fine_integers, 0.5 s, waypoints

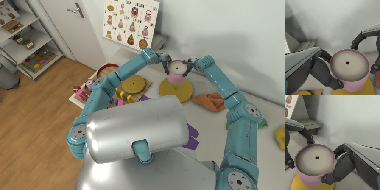R 667 -27 232, 0 43 -90, 100 -5 -2, 75, tips 13 1 124, 20 94 125, 4 89 125. L 666 75 233, 2 -41 -91, -99 -10 3, 77, tips 12 -1 124, 20 -94 125, 4 -90 125. Base. Camera -28 -77 990, 50 27 -83, 32 -94 -12
66738,-2712,23163,-20215,-19157,-4374,7535,1258,114,12376,1987,9351,12481,380,8945,12508,66562,7475,23319,20850,-18819,4196,7664,1172,-56,12404,1958,-9415,12524,415,-9026,12506,0,0,0

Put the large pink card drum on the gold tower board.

66586,-2410,20326,-20155,-19171,-4437,7242,1658,316,12475,2086,9053,12585,381,9017,12508,66467,7109,20374,20789,-18823,4257,6004,1572,-1091,12514,2056,-8531,12646,415,-8903,12506,9,22,0
